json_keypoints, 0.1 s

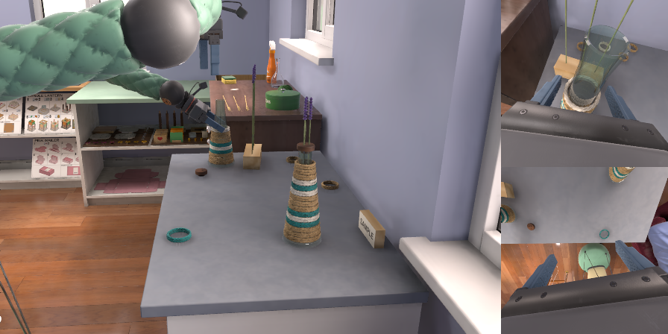R 740 -2 414, 0 0 -100, 0 -100 0, 110. L 877 422 146, 79 -21 -58, -26 -96 0, 82. Base. Camera 462 -1205 574, 29 90 -33, 95 -31 0
{"right": {"points": [740.1, -2.0, 533.6, 739.9, 62.7, 413.4, 739.9, -67.3, 413.7]}, "left": {"points": [782.3, 447.9, 215.2, 863.5, 372.9, 146.0, 890.5, 471.5, 146.3]}, "base": [0.0, 0.0, 0.000]}

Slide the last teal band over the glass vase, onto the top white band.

{"right": {"points": [740.1, -2.1, 533.6, 739.9, 62.7, 413.5, 739.9, -67.3, 413.7]}, "left": {"points": [775.5, 449.5, 220.1, 856.7, 374.4, 150.9, 883.7, 473.1, 151.2]}}
